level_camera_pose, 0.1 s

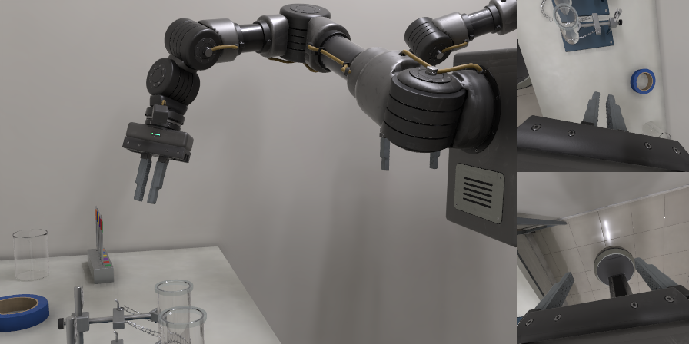R 344 177 1312, 0 100 0, 97 0 24, 110. L -197 192 1005, -21 94 -26, -97 -17 18, 14. Camera 1258, 0 15 99, 100 0 0
R586544578500600500597500524110 L451548501479594474403483518014

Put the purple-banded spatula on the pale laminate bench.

L447549513469590468408480533014
